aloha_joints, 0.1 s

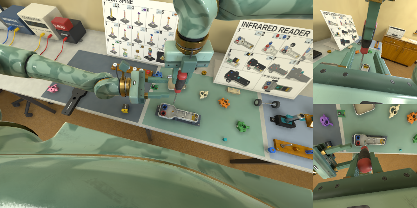R joints 110 12 -98 106 -107 99 -134, 379 2 1051, -3 -2 -100, 25 -97 1, 28. L joints 80 57 -117 126 -105 -26 -6, 366 46 1007, 27 -96 -6, -96 -27 -2, 50. Torso joints 346. Base. Camera 124 16 1361, 43 11 -90, 25 -97 0
[1.401, 0.999, -2.048, 2.207, -1.825, -0.456, -0.108, 0.45, 1.925, 0.214, -1.715, 1.842, -1.865, 1.732, -2.340, 0.26, 0.346, 0.000, 0.000, 0.000]

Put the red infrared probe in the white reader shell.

[1.328, 0.924, -1.957, 2.180, -1.705, -0.411, -0.247, 0.45, 1.925, 0.214, -1.714, 1.842, -1.865, 1.732, -2.340, 0.00, 0.346, 0.000, 0.000, 0.000]
